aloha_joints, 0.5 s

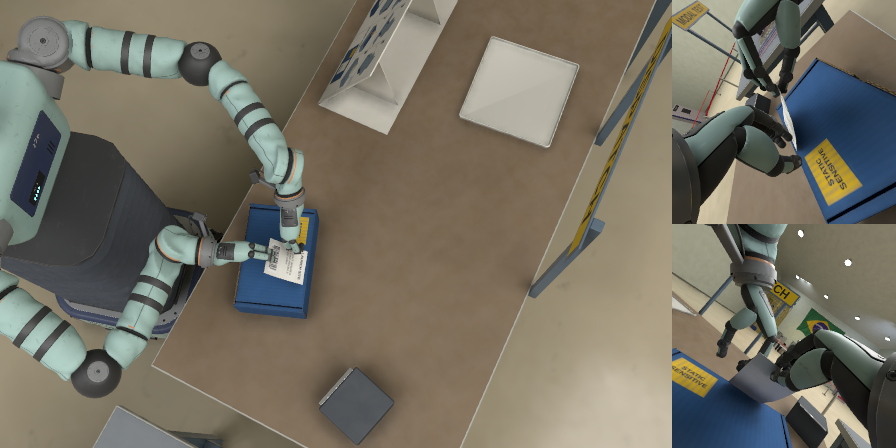R joints 67 43 -77 112 12 -92 131, 570 -55 946, 67 15 -73, 74 -3 68, 0, tips 13 35 104, 18 43 105, 4 44 104. L joints 80 29 -63 61 111 -65 -25, 614 5 910, 13 3 -99, -17 99 0, 22, tips 13 -22 104, 18 -57 105, 3 -56 105. Torso joints 240. Base. Camera 879 -392 2422, -12 28 -95, 98 21 -6
[1.395, 0.508, -1.100, 1.063, 1.934, -1.128, -0.445, 0.27, 0.013, -0.022, 0.104, 0.018, -0.057, 0.105, 0.003, -0.056, 0.105, 1.167, 0.744, -1.343, 1.956, 0.205, -1.598, 2.280, 0.00, 0.013, 0.035, 0.104, 0.018, 0.043, 0.105, 0.004, 0.044, 0.104, 0.240, 0.000, 0.000, 0.000]

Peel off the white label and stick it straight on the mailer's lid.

[1.395, 0.509, -1.100, 1.063, 1.933, -1.128, -0.444, 0.28, 0.013, -0.022, 0.104, 0.018, -0.057, 0.105, 0.003, -0.057, 0.105, 1.206, 0.762, -1.329, 1.981, 0.262, -1.613, 2.269, 0.00, 0.013, 0.040, 0.102, 0.018, 0.039, 0.103, 0.004, 0.042, 0.103, 0.240, 0.000, 0.000, 0.000]
